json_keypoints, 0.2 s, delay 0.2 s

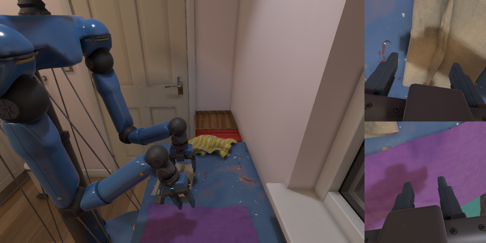R 454 -159 915, 37 -4 -93, 92 -9 37, 40. L 436 46 891, 7 -1 -100, -99 10 -7, 84. Base. Camera 494 -612 1504, -7 87 -48, 100 6 -5
{"right": {"points": [409.4, -153.9, 1026.0, 426.1, -155.8, 903.4, 481.7, -161.2, 925.8]}, "left": {"points": [427.3, 47.1, 1010.9, 384.5, 51.2, 887.4, 487.9, 40.8, 895.2]}, "base": [0.0, 0.0, 0.000]}

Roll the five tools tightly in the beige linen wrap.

{"right": {"points": [409.5, -153.9, 1026.0, 426.2, -155.8, 903.5, 481.8, -161.2, 925.9]}, "left": {"points": [438.0, 35.1, 984.5, 387.5, 39.7, 864.6, 488.3, 30.2, 864.5]}, "base": [0.1, 0.0, 0.000]}
